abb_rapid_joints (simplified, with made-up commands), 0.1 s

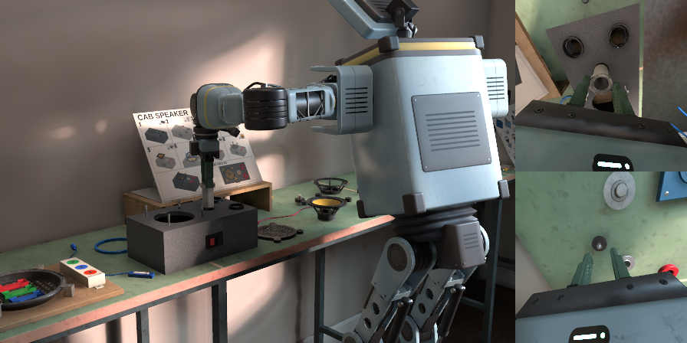R joints 98 42 -95 67 -92 77 -85, 584 -345 89, 0 0 -100, -93 -36 0, 33. L joints 105 124 -91 127 -91 86 -98, 184 562 190, 0 1 -100, -98 18 1, 40. Torso joints 472. Base. Camera -1323 1177 576, 87 -44 -22, -46 -89 0
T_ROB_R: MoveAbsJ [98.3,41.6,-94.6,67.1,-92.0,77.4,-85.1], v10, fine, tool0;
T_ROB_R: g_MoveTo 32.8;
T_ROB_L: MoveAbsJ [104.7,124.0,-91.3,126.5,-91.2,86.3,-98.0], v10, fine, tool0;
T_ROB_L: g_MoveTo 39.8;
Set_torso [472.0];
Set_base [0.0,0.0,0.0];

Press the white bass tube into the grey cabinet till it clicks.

T_ROB_R: MoveAbsJ [98.1,41.5,-94.6,66.9,-92.0,77.3,-85.2], v10, fine, tool0;
T_ROB_L: MoveAbsJ [105.4,123.8,-95.4,126.5,-93.7,83.7,-97.3], v200, fine, tool0;
T_ROB_L: g_MoveTo 29.8;
Set_base [-0.2,-0.1,0.0];
